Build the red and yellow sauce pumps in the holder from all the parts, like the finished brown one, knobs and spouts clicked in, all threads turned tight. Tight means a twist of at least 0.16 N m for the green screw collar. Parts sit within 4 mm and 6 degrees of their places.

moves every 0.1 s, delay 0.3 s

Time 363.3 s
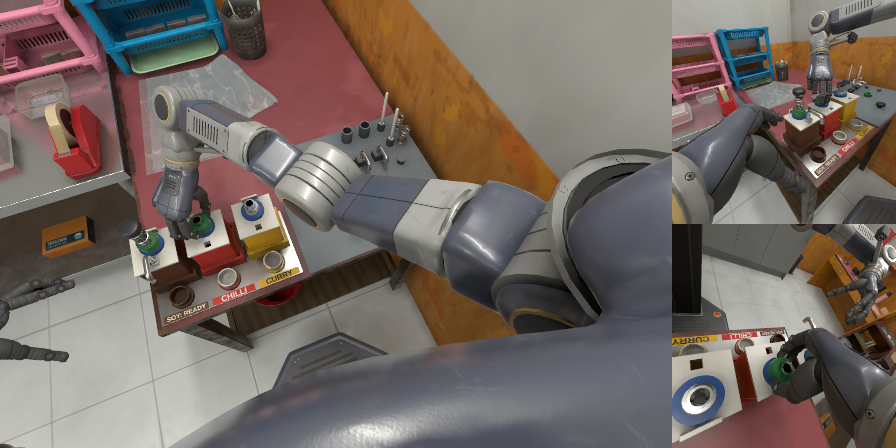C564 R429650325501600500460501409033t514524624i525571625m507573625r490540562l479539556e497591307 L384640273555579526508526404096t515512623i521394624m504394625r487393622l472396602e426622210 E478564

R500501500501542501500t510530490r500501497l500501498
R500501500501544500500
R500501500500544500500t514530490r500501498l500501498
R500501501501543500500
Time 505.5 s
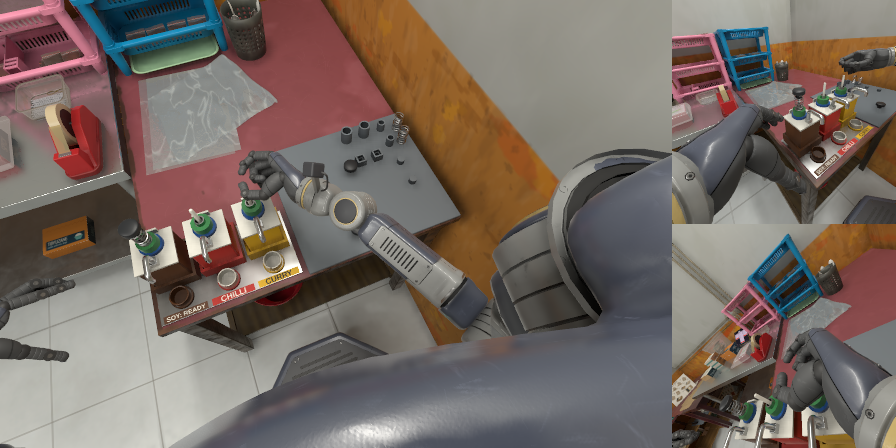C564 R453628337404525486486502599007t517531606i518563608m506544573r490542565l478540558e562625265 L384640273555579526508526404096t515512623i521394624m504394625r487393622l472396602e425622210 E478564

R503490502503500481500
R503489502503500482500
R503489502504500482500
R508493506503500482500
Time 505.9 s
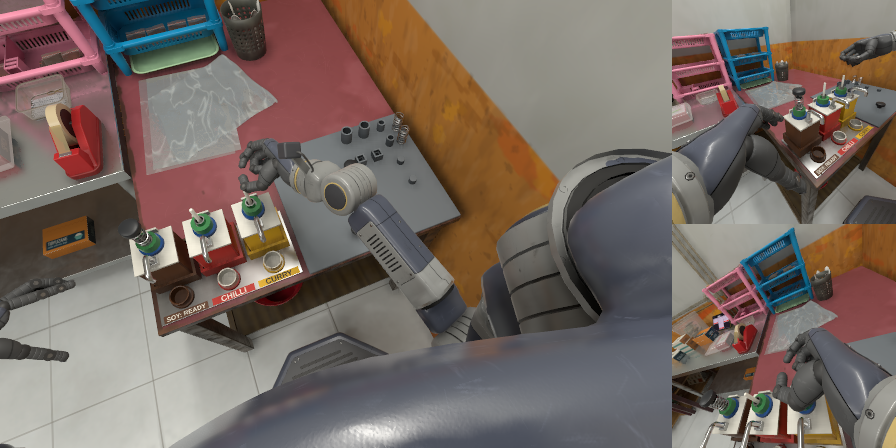C564 R454624339416553488487501599007t517531606i518563608m506544574r490540566l479539559e547627261 L384640273555579526508526404096t515512623i521394624m504394625r487393622l472396602e425622211 E478564

R520501516502501483500
R530507526502501485500
R534510529501501486500
R534510529501501486500
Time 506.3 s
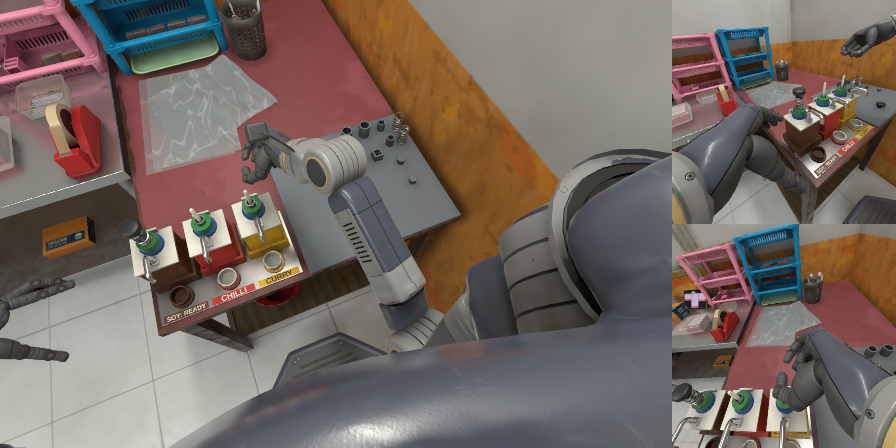C564 R458622342431572491488500599007t517531606i518563608m506544574r490540566l478539560e534626261 L384640274555579526508526404096t515512623i521394624m504394625r487393622l472396602e425622211 E478564

R534509528501501485500
R533509528501502485500
R533510528502502486500
R533510528502502486500
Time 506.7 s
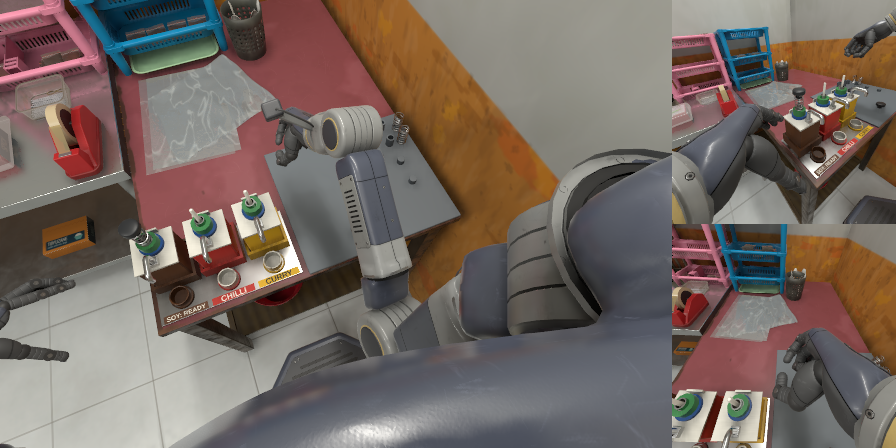C564 R473627355449586494490501599007t517531606i518563608m506544574r490540566l478539560e522623266 L384640273555579526508526404096t515512623i521394624m504394625r487393622l472396602e425622210 E478564

R533510529502502485500
R533510529502502485500
R533510528501501486500
R533510528501501486500
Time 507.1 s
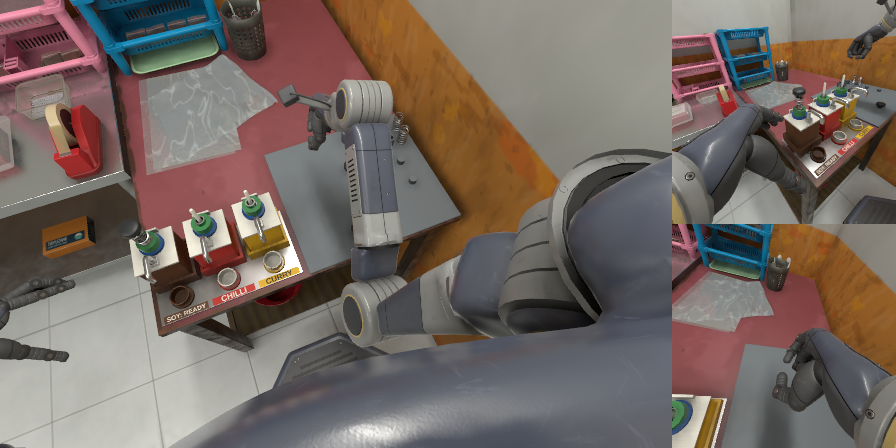C564 R490633370472596497493501600007t517531606i518563608m506544574r490540566l478539560e515620277 L384640273555579526508526404096t515512623i521394624m504394625r487393622l472396602e425622210 E478564

R533510528502502486500
R528509523502502488500
R515504512
R504500503501500498500
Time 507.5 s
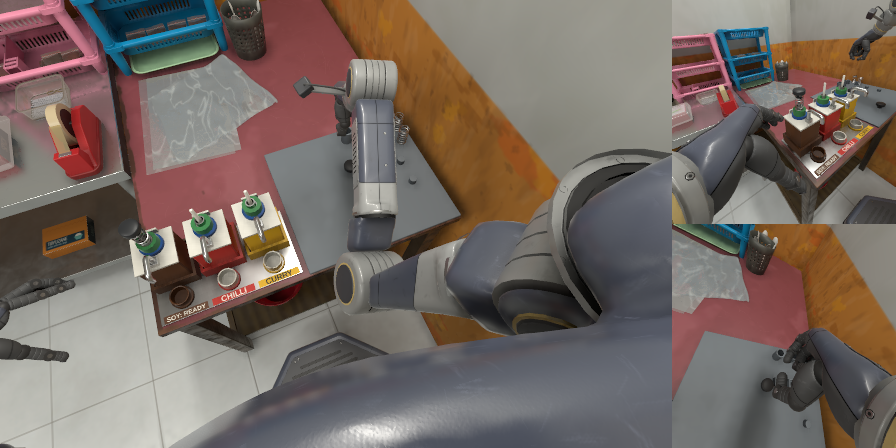C564 R503637381491600498495501600007t517531606i518563608m506544574r490540566l478539560e513617284 L384640273555579526508526404096t515512623i521394624m504394625r487393622l472396602e425622210 E478564

hold
hold
R501500499
hold
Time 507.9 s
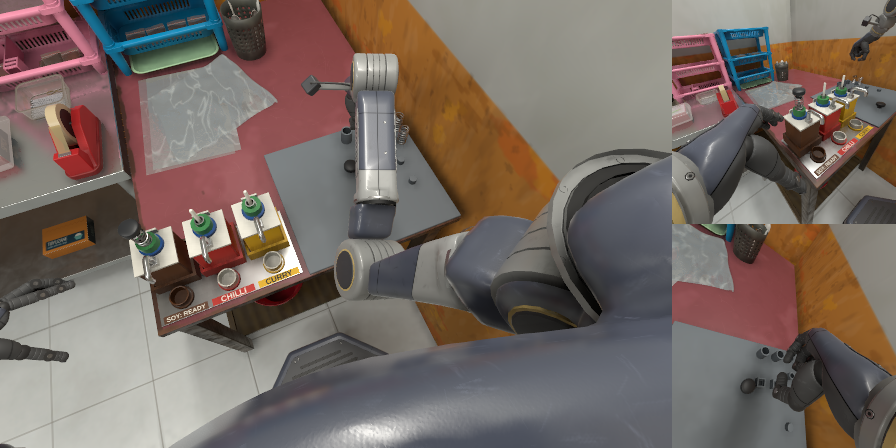C564 R509639386500600499496501600007t517531606i518563608m506544574r490540566l478539560e513616288 L384640273555579526508526404096t515512623i521394624m504394625r487393622l472396602e425622210 E478564

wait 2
Rt500498503i500502504m500500503
Rt501489512i498514514m499499516
Rt502473518i499529517m498516538
Rt500467515i504534512m499548547
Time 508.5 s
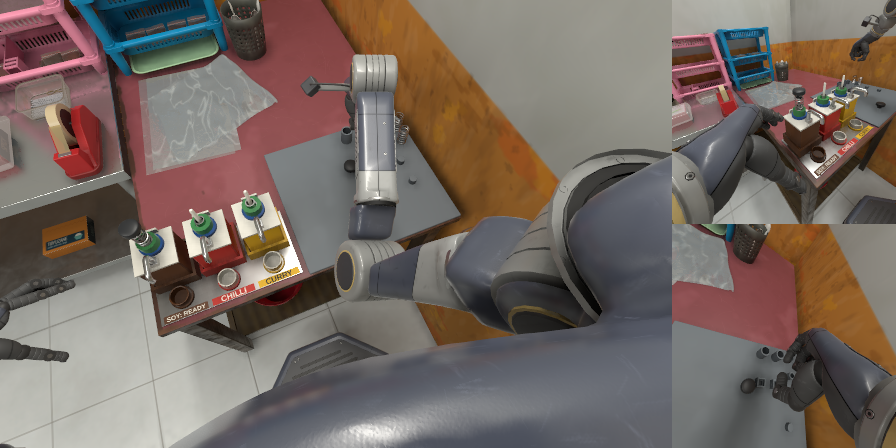C564 R509639386500600500496500600007t517531606i518563608m506544574r490540566l478539560e513616288 L384640273555579526508526404096t515512623i521394624m504394625r487393622l472396602e425622210 E478564

Rt498470506i505528503m499560534
Rt496481499i505514499m501547514
Ri504506499m502524501
hold
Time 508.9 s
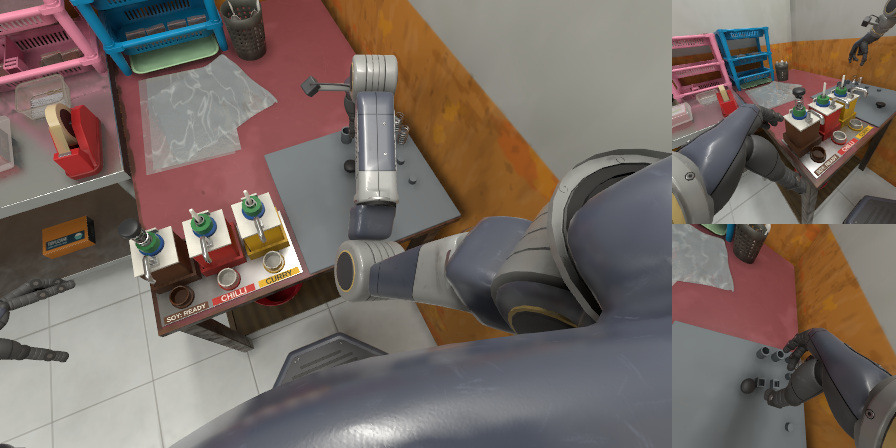C564 R509639386500600500496500600066t518501626i519596626m504570620r490540566l478539560e513616288 L384640273555579526508526404096t515512623i521394624m504394625r487393622l472396602e425622210 E478564

Rt500503501i502498501m501498500
R507503502501502500500t500512501i500491501m500489500
R514508507502503500500t500515501i500488501e501500500
R523514512503505501500t500512500i500489500m500489500e503501502
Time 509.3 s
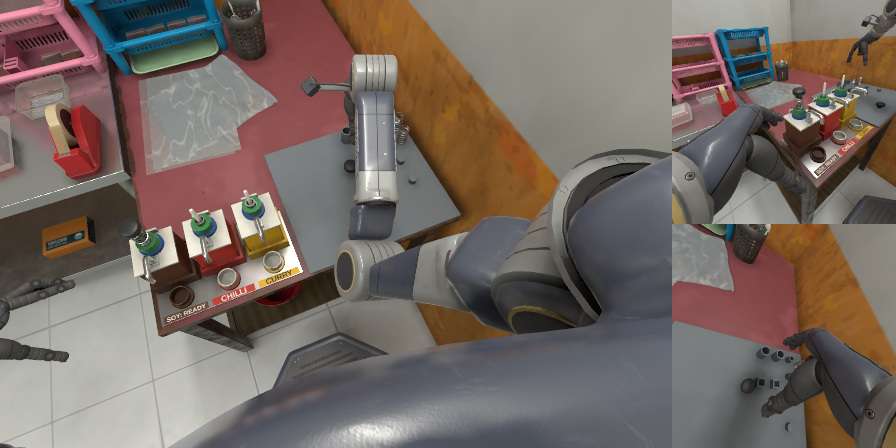C564 R509639386500600500496500600096t515489623i523604625m506606626r490540566l478539560e513616288 L384640273555579526508526404096t515512623i521394624m504394625r487393622l472396602e425622210 E478564

R530518516505507501500t500509499i500491499m500489499e507503503
R536522519506508500500t500511500i500490500m500489500e509503504
R539523520506508499500t500507500i500490500m500489500
R539524521506509499500t500506500i500495500m500495500
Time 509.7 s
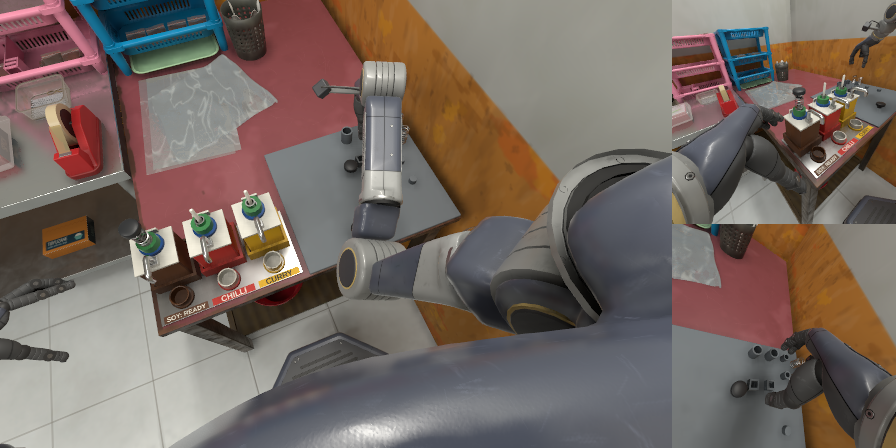C564 R516644390500600503502497600073t515504625i524591626m506593626r490540566l478539560e514616288 L384640273555579526508526404096t515512623i521394624m504394625r487393622l472396602e426622210 E478564

R539525521507509499500i500496500m500496500
R537524520507509499500t500503500i500499500
R534523519506508499500t499500500i500498500
R526521514505506499500t500503500i500498500m500498500
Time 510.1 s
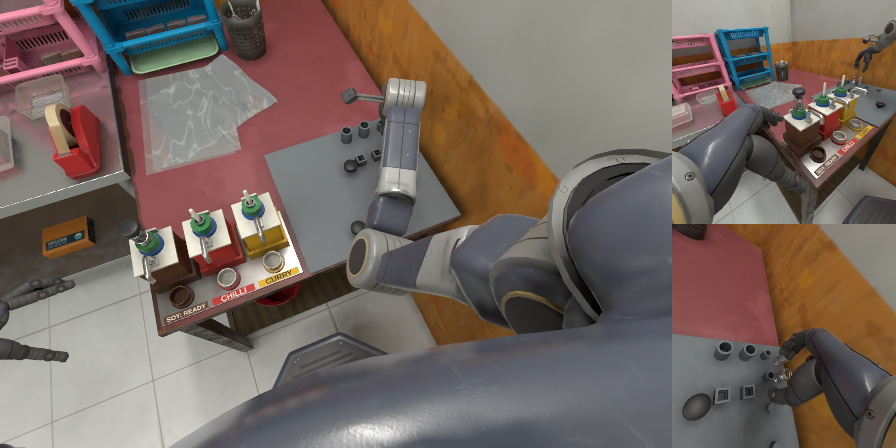C564 R533654400502599512515488598054t515512624i523581626m506581625r490540566l478539560e518617291 L384640273555579526508526404096t515512623i521394624m504394625r487393622l472396602e425622210 E478564

R517518509503504499500t500499500i500499500m500499500
R509511504502502499500t501500500
R503504501t500499500m500501500
R501501499
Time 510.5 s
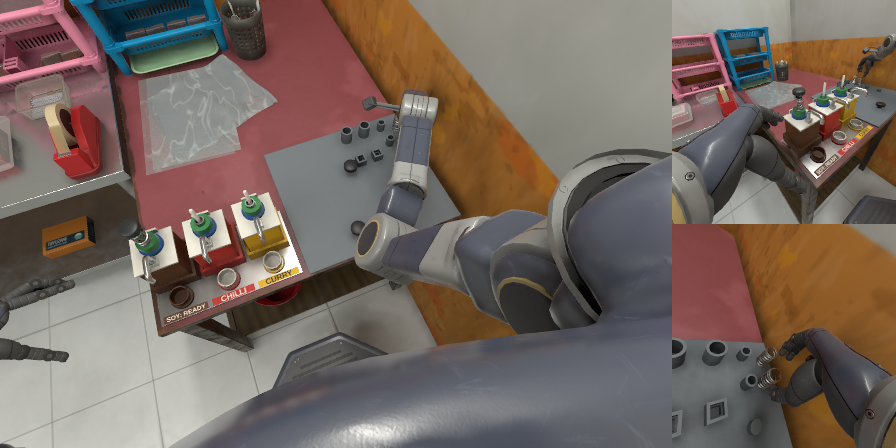C564 R545665408504598519524481595049t515515624i523579626m506579625r490540566l478539560e522616296 L384640273555579526508526404096t515512623i521394624m504394625r487393622l472396602e425622210 E478564

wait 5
R500499499
hold
hold
R501501499501506500500t500503500i500497500m500497500
R501503499502512499500t500505500i500495500m500495500
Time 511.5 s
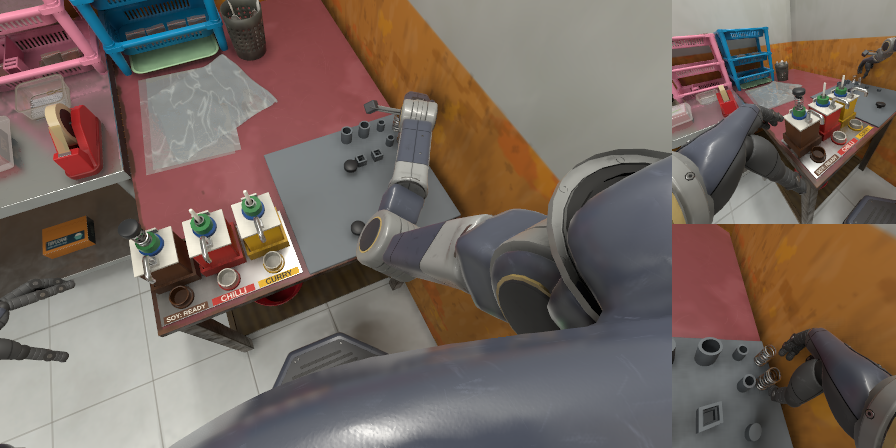C564 R547667409505598520525479594050t515514624i523579626m506580625r490540566l478539560e522616298 L384640273555579526508526404096t515512623i521394624m504394625r487393622l472396602e425622210 E478564

R499503499503514498500i500495500m500495500
R499503499503513499500t500504500i500496500m500495500
R500506499502507499500t500501500m500499500
R501511498t500506499i500496499m500497499r500500498l501501498e498498502
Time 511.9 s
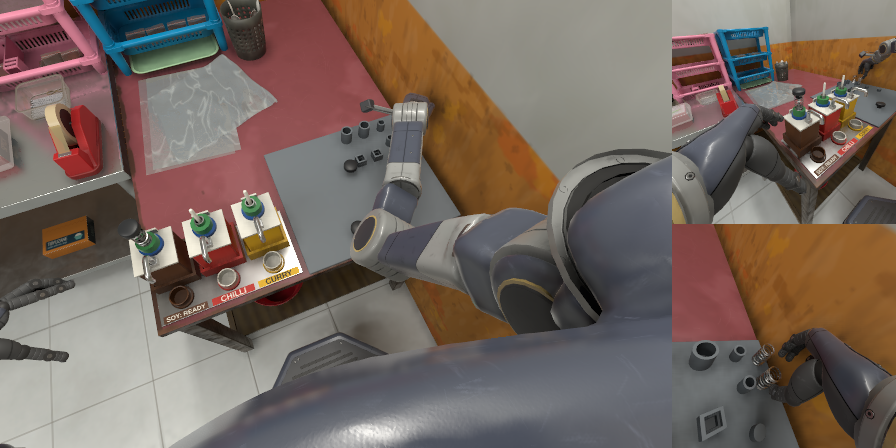C564 R547668409509597521536477590044t515517624i523576626m506577625r490540566l478539560e520615298 L384640273555579526508526404096t515512623i521394624m504394625r487393622l472396602e425622210 E478564

R502512498500501500500t500501500i500499500m500499500r499500500l501500500
R501509500t500504499i500497499m500497499r500500499l500500499
R501506500t500498500i500501500m500501500r500500501l500500501
R501503499t500499500m500500501
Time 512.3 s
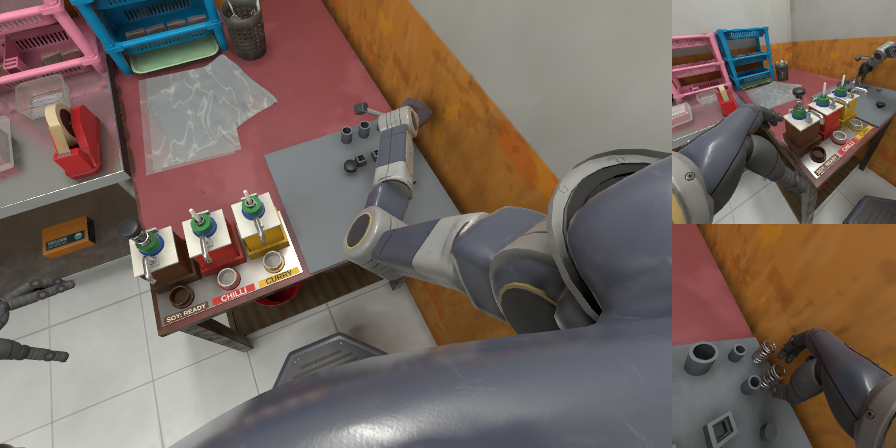C564 R547671409512597523544474586036t515521624i523572625m506573625r490540565l479539559e517613298 L384640273555579526508526404096t515512623i521394624m504394625r487393622l472396602e425622210 E478564

R501501499t500499501m500501501
hold
hold
hold
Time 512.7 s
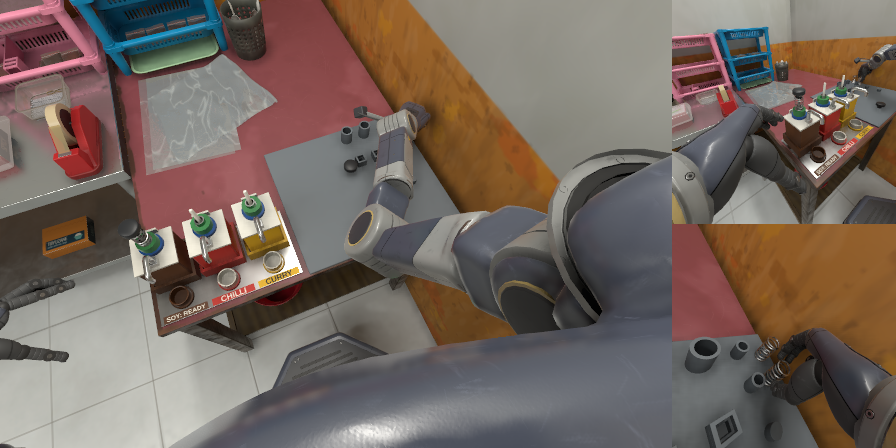C564 R547674409512597523544474586036t515521624i523572625m506573625r490540566l479539559e518613299 L384640273555579526508526404096t515512623i521394624m504394625r487393622l472396602e425622210 E478564

Rt500505500i500497501m500495500
Rt500506500i500496501m500494500
Rt500506500i500495500
Rt500505500i500493500m500494500
Rt500505500i500493500m500494500
Rt500500499i500496500m500499500
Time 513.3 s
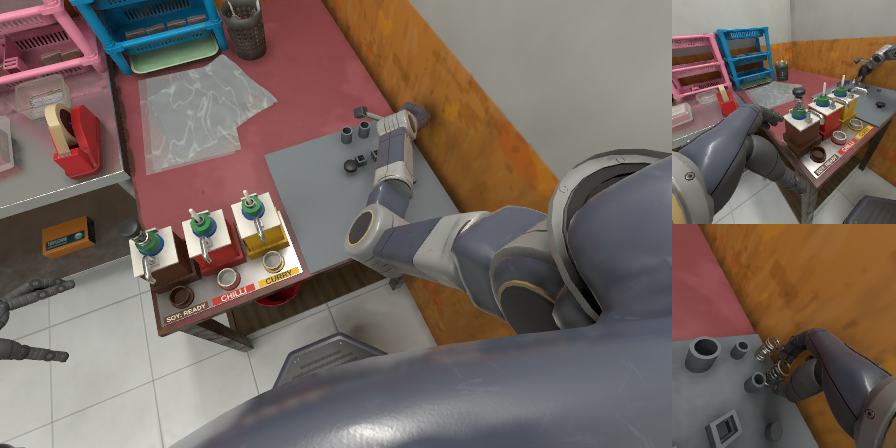C564 R547674409512597523544474586028t515526625i523569626m506568626r490540566l479539559e518613299 L384640273555579526508526404096t515512623i521394624m504394625r487393622l472396602e425622210 E478564

Rt500505499i500498499m500498499
Rt501511497i499497498m500497498r500500498l500500498
Rt501514496i499496498m500495497r500500497l501500497
R501498499t501513497
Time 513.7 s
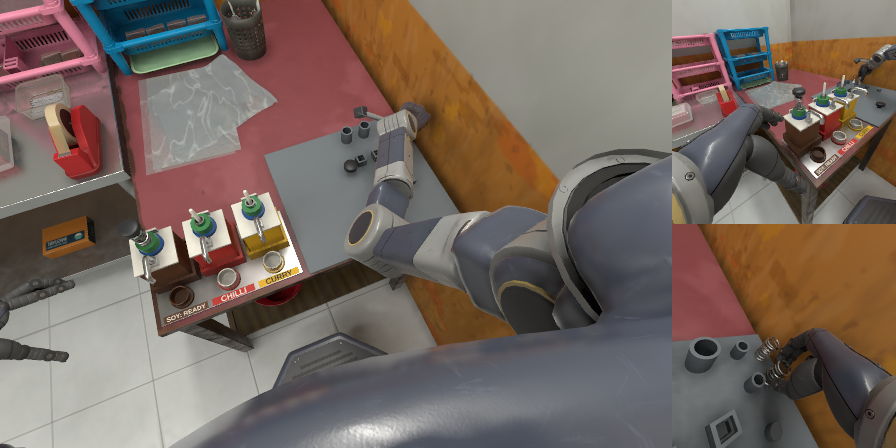C564 R547674409512597523544474586023t515526625i524565626m506565626r490540566l479539559e518613299 L384640273555579526508526404096t515512623i521394624m504394625r487393622l472396602e425622210 E478564

R501492499i499494499m500494498r500500497l501501497
R500484498r500500497
R496475496500498500500i499493498l500500498
R492469493500496500500r500500497l500500498
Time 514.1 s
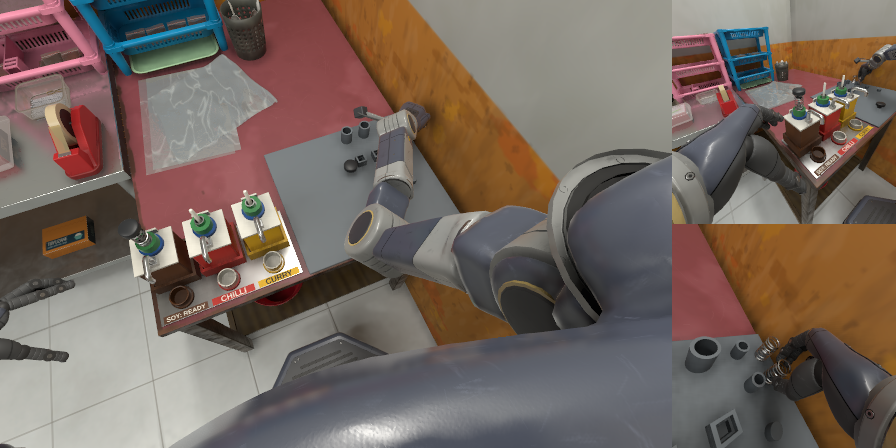C564 R547674409512597523544474586021t516529624i524566625m506565625r490540563l479539557e518613299 L384640273555579526508526404096t515512623i521394624m504394625r487393622l472396602e425622210 E478564

R482470486500494500500
R472474479500491500500i500495499r500501497l500501498
R466478474500488500500
R462481472500486500500
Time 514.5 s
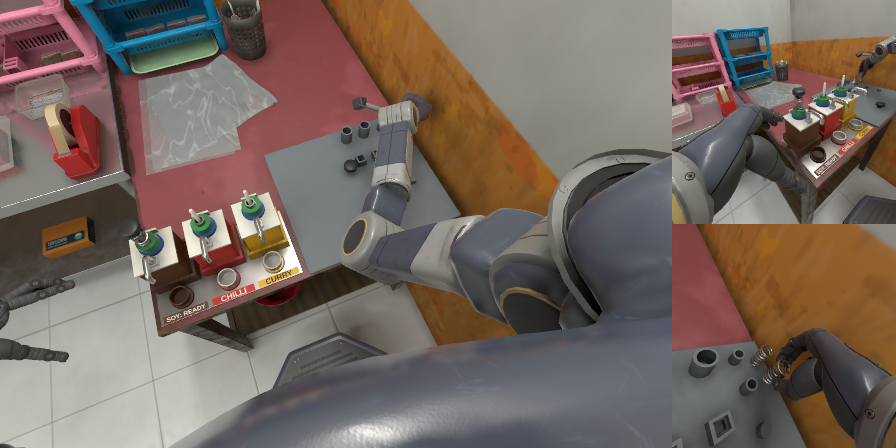C564 R545664407511597523542474587021t515528625i523565625m506565625r490540560l479540554e516614295 L384640273555579526508526404096t515512623i521394624m504394625r487393622l472396602e425622210 E478564

R460483471500486500500r499501498l500501498
R460483470499486501500e510509474
R460483471499486501500e511507478
R460483471499486500500i499494498r500502499e513506481
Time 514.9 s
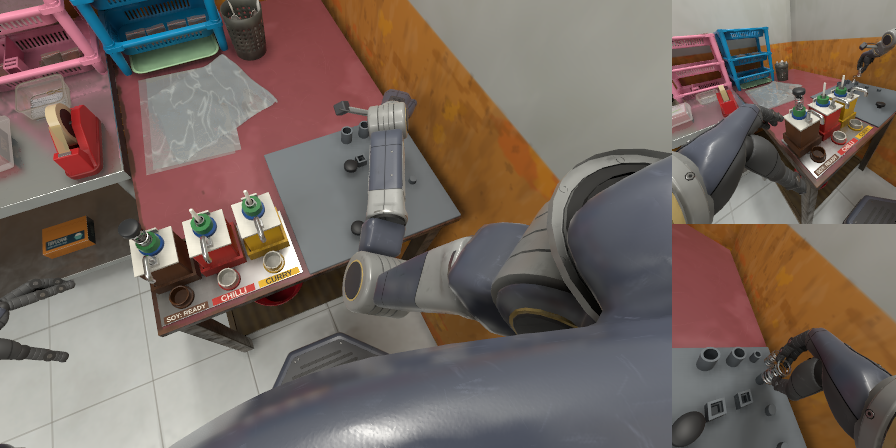C564 R530654397508596525526474593021t515528625i524565625m506565625r490541558l479541552e517620281 L384640273555579526508526404096t515512623i521394624m504394625r487393622l472396602e425622210 E478564

R460482470500486500500e513505484
R460482471500486501500
R460483471499486500500
R461483471499486500500
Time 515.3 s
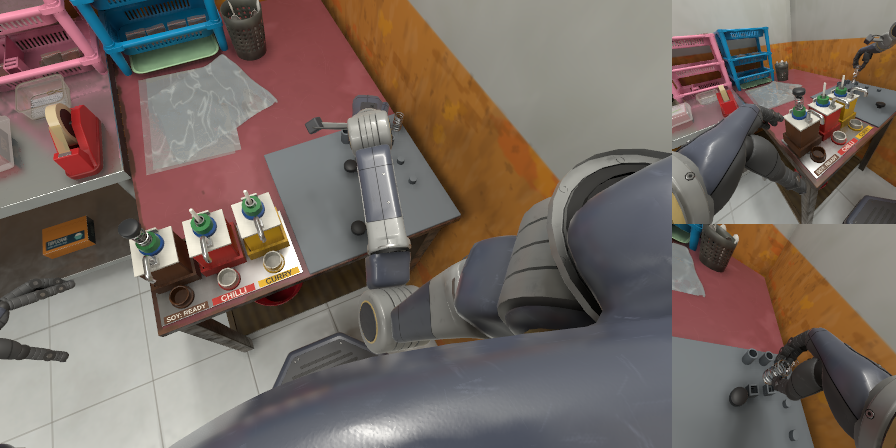C564 R511646384502597526506474596021t515528625i524565625m506565625r490542556l478542551e523623271 L384640273555579526508526404096t515512623i521394624m504394625r487393622l472396602e425622210 E478564

R461482471499486501500
R460482471500486501500
R460482471500486500500
R461482471500486500500
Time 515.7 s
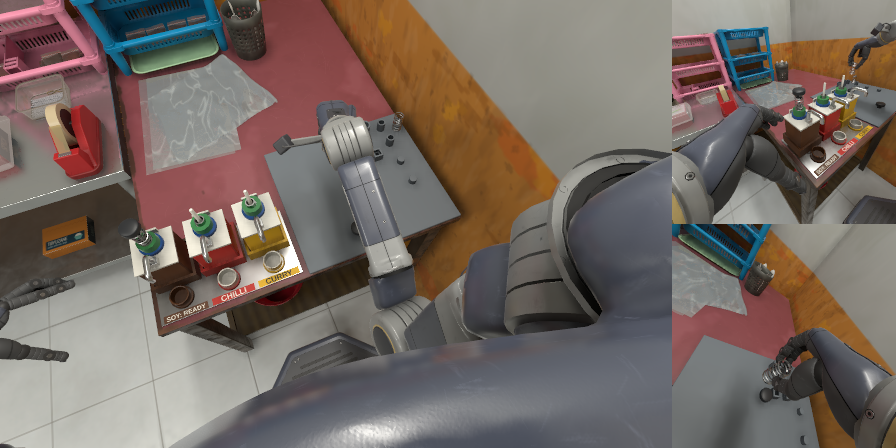C564 R493638371496597526485474595021t515528625i524564625m506565625r490543556l478542551e528625266 L384640273555579526508526404096t515512623i521394624m504394625r487393622l472396602e425622210 E478564

R461482471500486500500
R461482471499486500500e484496498
R461482471499486500500e481494498
R460483471500486501500e482494499
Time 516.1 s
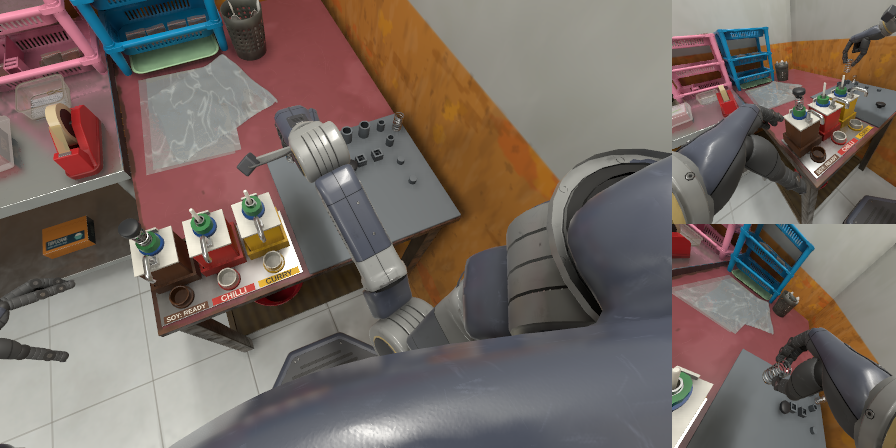C564 R474630358491597525465474590021t515528625i524564625m506565625r490543556l478542551e527625265 L384640273555579526508526404096t515512623i521394624m504394625r487393622l472396602e425622210 E478564

R460486471500486501500
R460489470500486500500
R460491470500486500500
R461494471500486501500
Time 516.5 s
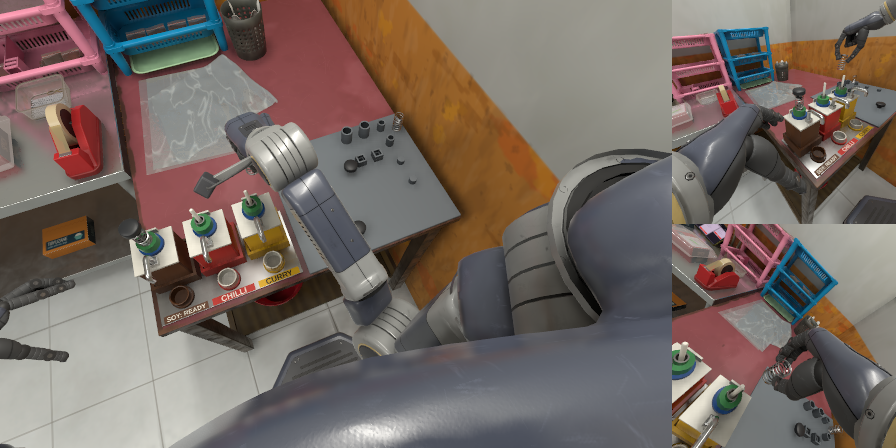C564 R456622345486597522446474580021t515528625i524564625m506565625r490543556l478542551e520623264 L384640273555579526508526404096t515512623i521394624m504394625r487393622l472396602e425622211 E478564

R467498476500488501500
R475503481500491500500
R485510488499494500500
R493515494499497501500t502513497
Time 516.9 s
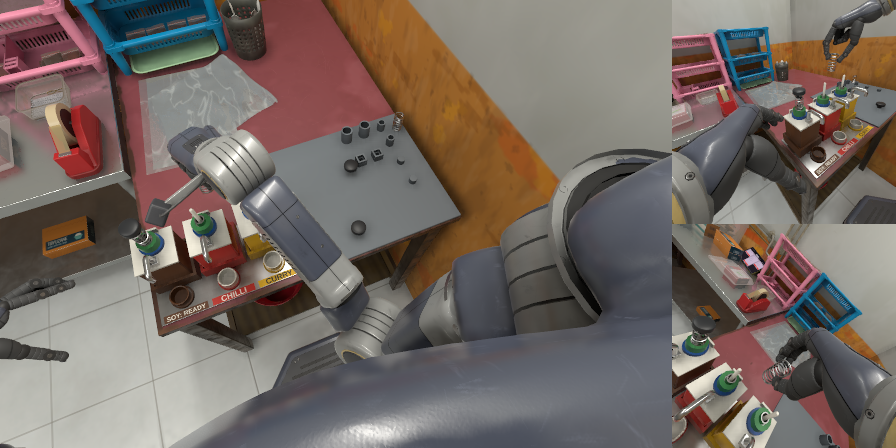C564 R437618331482597518430474566021t515528625i524564625m506565625r490543556l478542551e514620264 L384640273555579526508526404096t515512623i521394624m504394625r487393622l472396602e426622211 E478564

R499511497500499501500
R501503498
R501500499
hold
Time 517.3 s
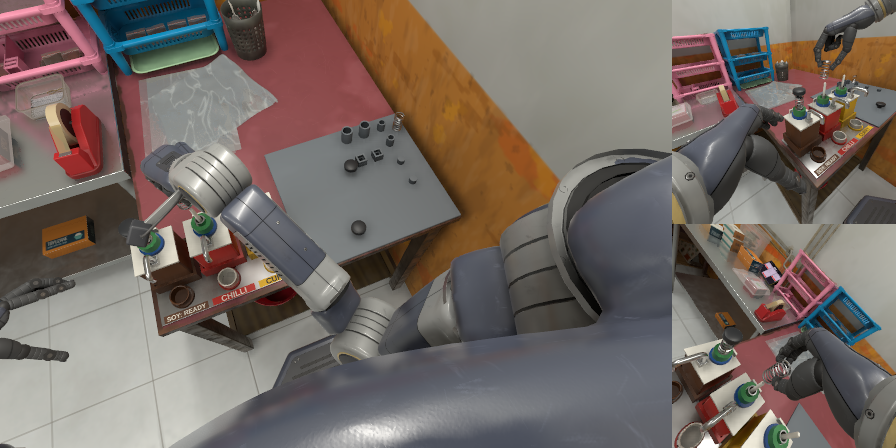C564 R429623326480597516424475559021t516528625i524565625m506565625r490543556l478542551e513620264 L384640274555579526508526404096t515512623i521394624m504394625r487393622l472396602e426622211 E478564

hold
hold
hold
hold
R502499500
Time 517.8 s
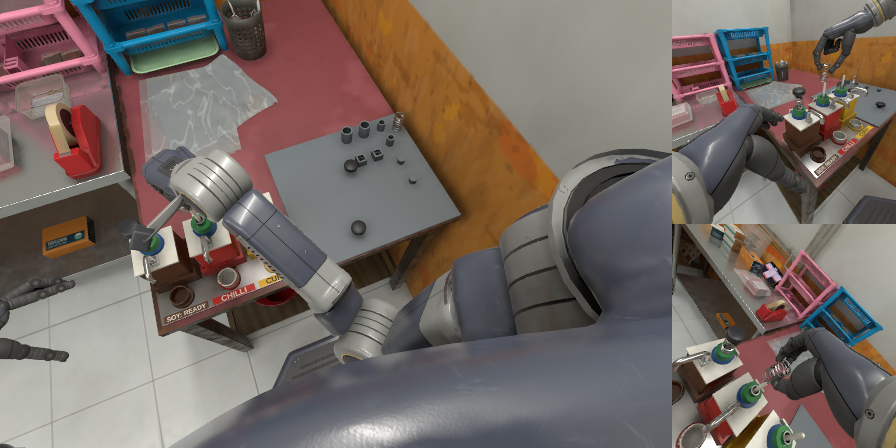C564 R429624325480597516424474559021t516528625i524565625m506565625r490543556l478542551e514620264 L384640273555579526508526404096t515512623i521394624m504394625r487393622l472396602e426622211 E478564

hold
hold
R502499499
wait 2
R505501498t500511497i498495499m500496499
R508502497500499500500t500510497
R507503497
R503504499t500509498m500496499
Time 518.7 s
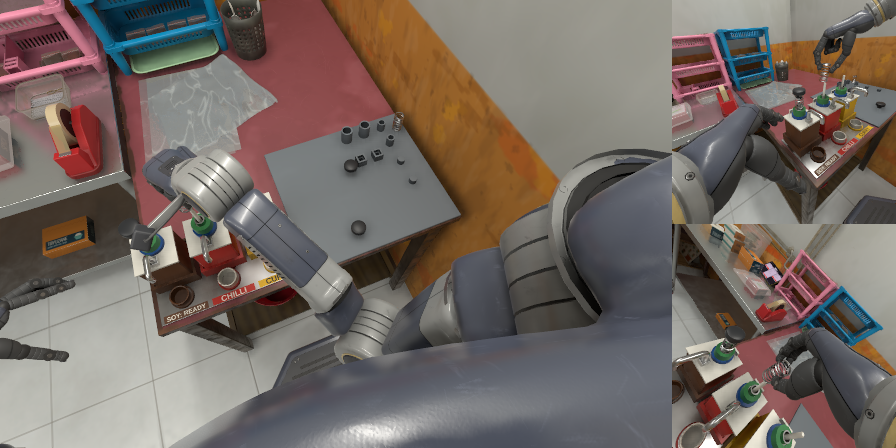C564 R429624325480597516424474559021t516528625i524565625m506565625r490543556l478542551e514620264 L384640273555579526508526404096t515512623i521394624m504394625r487393622l472396602e426622211 E478564

R501508499i500495499
R501512500
R501514500t500509498i500496499m500497499r500500501l500500501e505502496
R502513500
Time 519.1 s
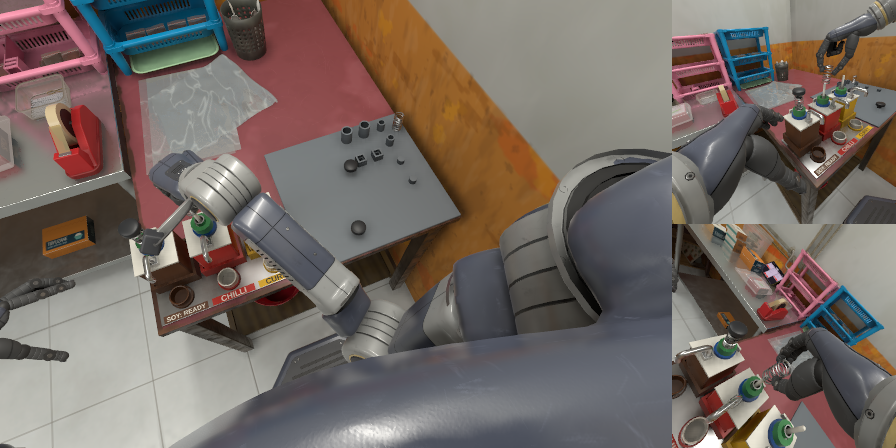C564 R431626325480597516423474559022t516528625i523565625m506565626r490543556l478542551e517621263 L384640273555579526508526404096t515512623i521394624m504394625r487393622l472396602e425622211 E478564

R502513499
R501513499
R501508499
R501504499
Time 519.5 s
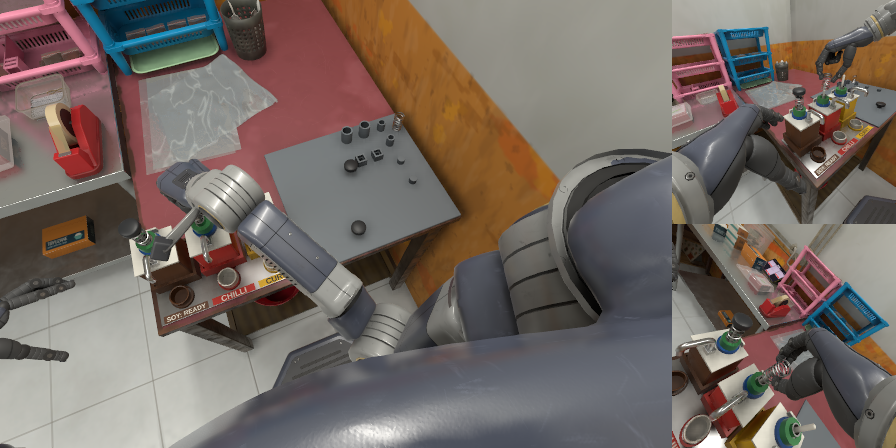C564 R431632325480597515423475559022t516528625i524565626m506565626r490543556l478542551e519622262 L384640273555579526508526404096t515512623i521394624m504394625r487393622l472396602e426622211 E478564

R501503499
R501504500
R501504500499500499500
R500504501498500497500
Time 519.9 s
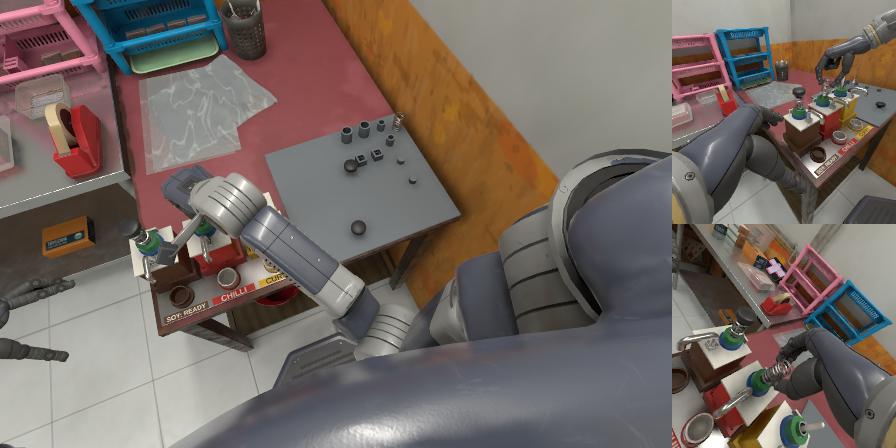C564 R431636325480597515423475559022t516528625i524565626m506565626r490543557l478542552e522623262 L384640273555579526508526404096t515512623i521394624m504394625r487393622l472396602e426622211 E478564

R499503501498500497500
R499502500499500498500
R500501499
R501502499
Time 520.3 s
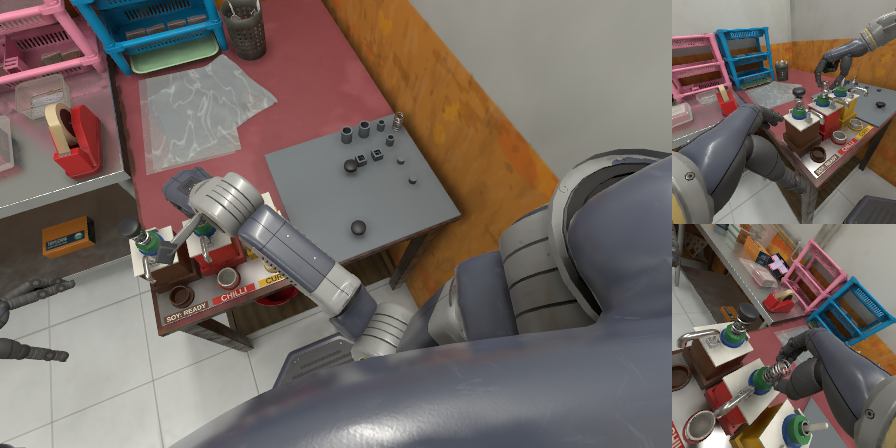C564 R430638325483598513422479559022t516528625i524565625m506565626r490543557l478542552e520622263 L384640273555579526508526404096t515512623i521394624m504394625r487393622l472396602e426622211 E478564

R501502499
hold
hold
hold
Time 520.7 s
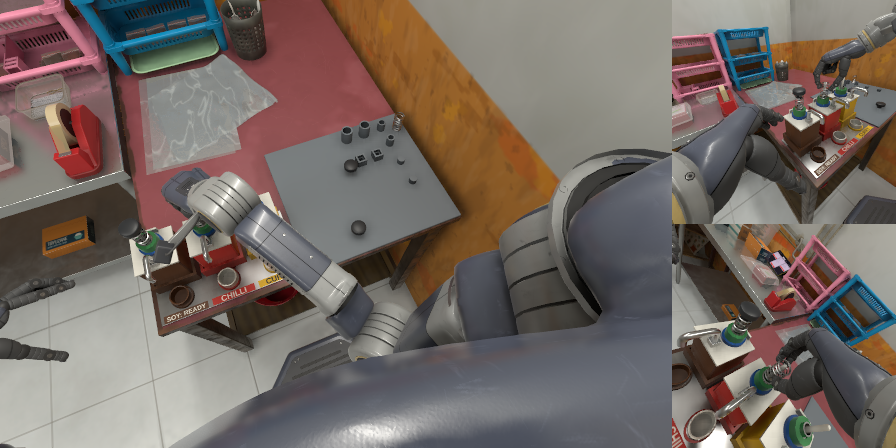C564 R430639325484598513422479559022t515528625i524565626m506565626r490543557l478542552e519622263 L384640273555579526508526404096t515512623i521394624m504394625r487393622l472396602e426622211 E478564

hold
Rt500504499i499498499m500498499
R501500500t501500500i500499500m500499500
R501499500t500498500i500501500m500501500
R502497499t500497500i500503500m500503500
R502489499t500496500i500504500m500504500
R502480500500500500500t500493500i500508500m500508500r500499502l500500501
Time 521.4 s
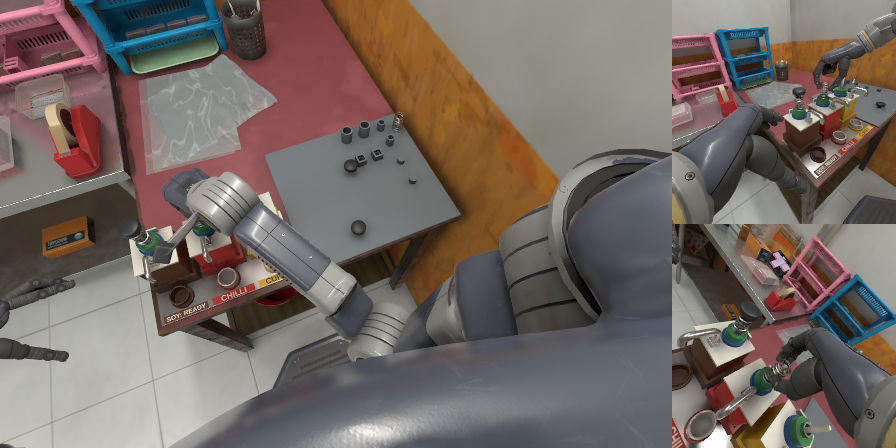C564 R430639325484598513422479559023t516527625i524566626m506566626r490543557l478542552e519622263 L384640274555579526508526404096t515512623i521394624m504394625r487393622l472396602e425622211 E478564

R504473502500501499500t500488500i500512500m500512500r500498503l501498503
R508472505r500499503l500499503
R517479512501501499500t500494500r500497504l501498505
R525488520501502498500i500501500r500499506
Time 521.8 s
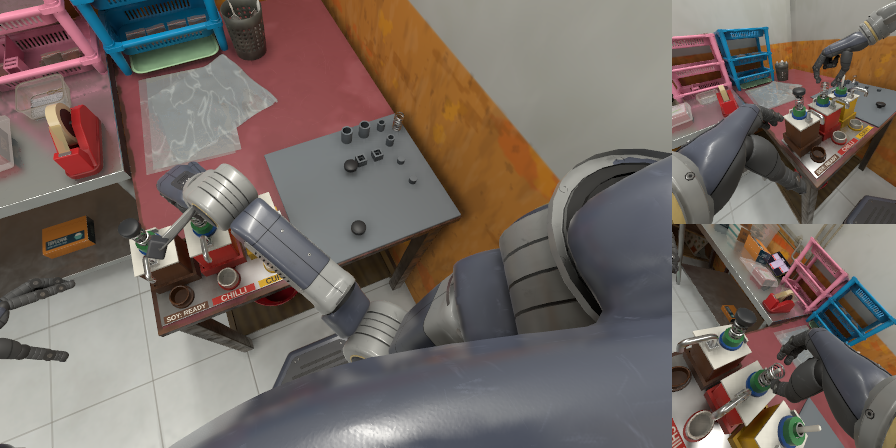C564 R430633325484598513422480559035t515522625i524572626m507572626r490542558l478541552e517622263 L384640273555579526508526404096t515512623i521394624m504394625r487393622l472396602e426622211 E478564

R534494527501502496500l501499504
R539497531502503496500e501500507
R541502533502503496500r500500502l500500502e503501506
R540507533502503496500
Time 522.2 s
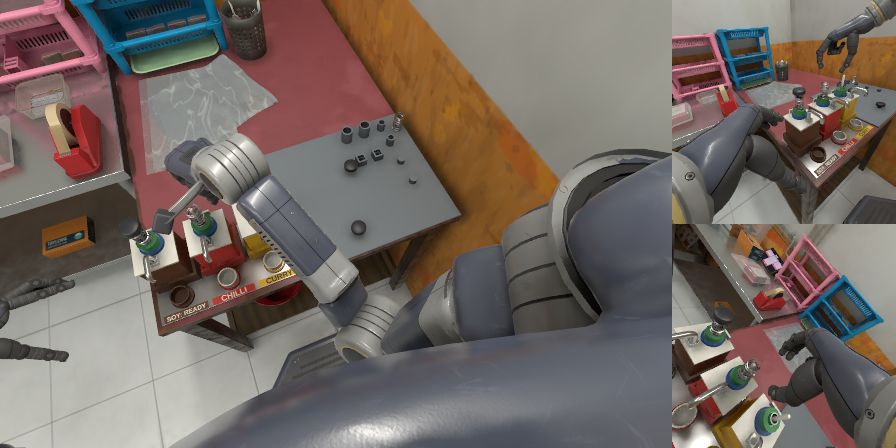C564 R439625332487598514423481561051t515514625i524580626m507580626r490540563l479539557e515620265 L384640274555579526508526404096t515512623i521394624m504394625r487393622l472396602e426622211 E478564

R540511532502503496500
R540513532502503496500
R540515532501503496500
R540515532501503496500
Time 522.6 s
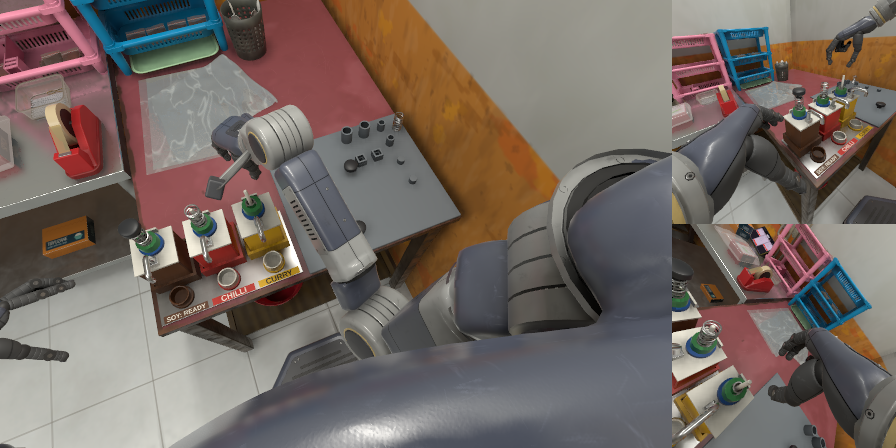C564 R456627347494598518425484564051t515514625i524580626m507580626r490540566l478539560e516621268 L384640273555579526508526404096t515512623i521394624m504394625r487393622l472396602e426622211 E478564

R539515532502503496500
R539515532502503496500e499498509
R540515531502503496500
R539514531502503496500
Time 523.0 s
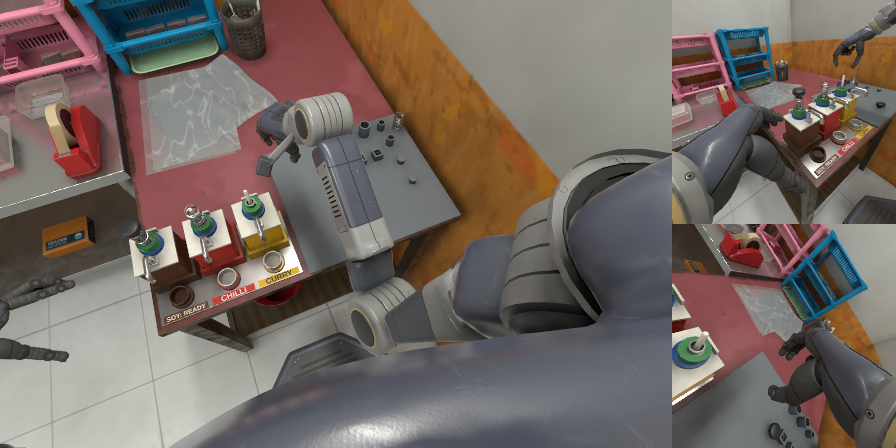C564 R474634362501598520427488567051t515514625i524580626m507580626r490540566l478539560e519622273 L384640273555579526508526404096t515512623i521394624m504394625r487393622l472396602e425622210 E478564

R539514532502503496500
R540514532502504496500
R540515532502504496500
R539515532502503496500
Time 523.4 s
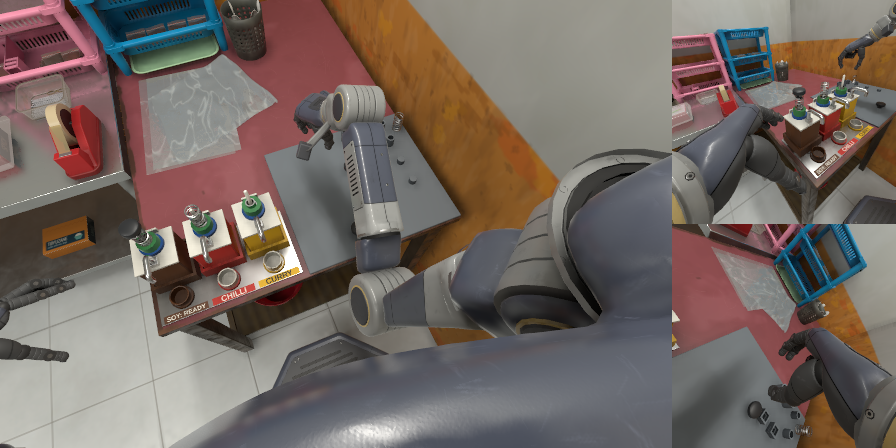C564 R493642379509597522429491570051t515514625i524580626m507580626r490540566l478539560e519621280 L384640273555579526508526404096t515512623i521394624m504394625r487393622l472396602e425622210 E478564

R539515532502503496500e498491524
R540515531502503496500e499490526
R539514531502503495500
R539514532501503495500
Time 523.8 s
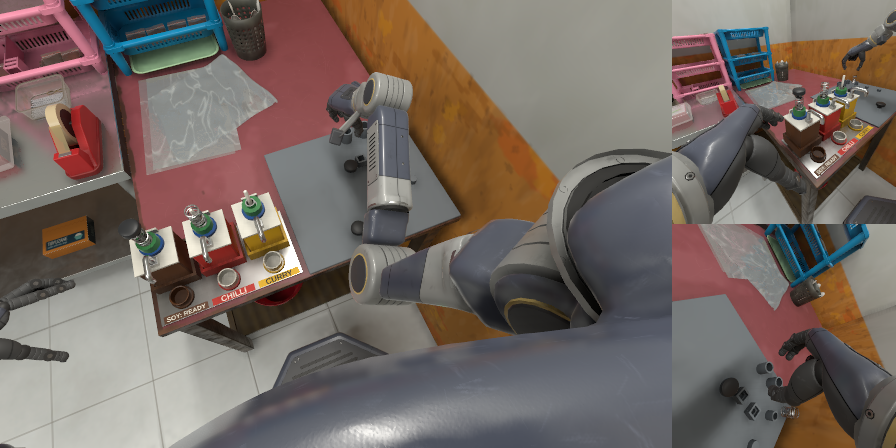C564 R509648392516596523432494573051t515514625i524580626m507580626r490540566l478539560e519619287 L384640273555579526508526404096t515512623i521394624m504394625r487393622l472396602e425622210 E478564

R539515532501503496500
R539515531502503496500
R537515530502503496500
R533515527502503496500
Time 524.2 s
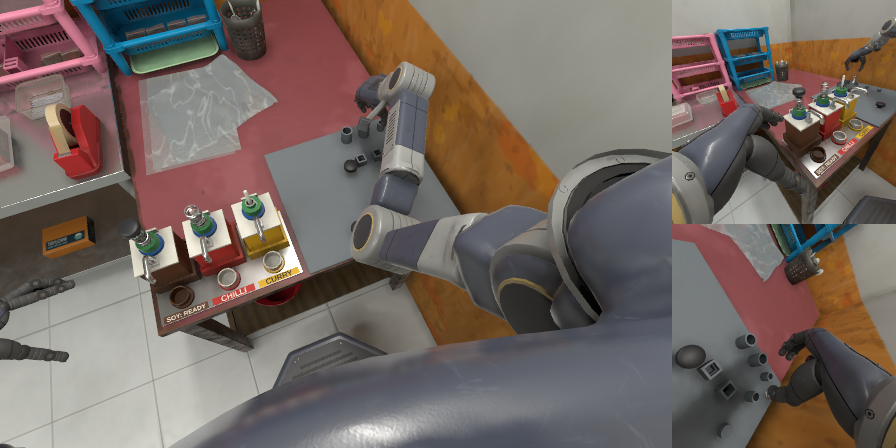C564 R529656408524594523436498577051t515514625i524580626m507580626r490540566l478539560e521612303 L384640273555579526508526404096t515512623i521394624m504394625r487393622l472396602e425622210 E478564

R523516519
R513515511501501499500
R506509504
R502503500
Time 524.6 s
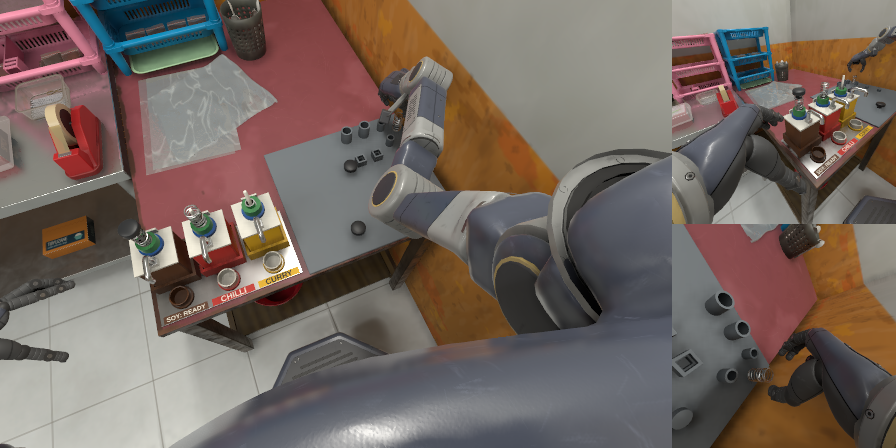C564 R542662419530592524439500579051t515514625i524580626m507580626r490540566l478539560e527607312 L384640273555579526508526404096t515512623i521394624m504394625r487393622l472396602e425622210 E478564

hold
hold
hold
hold
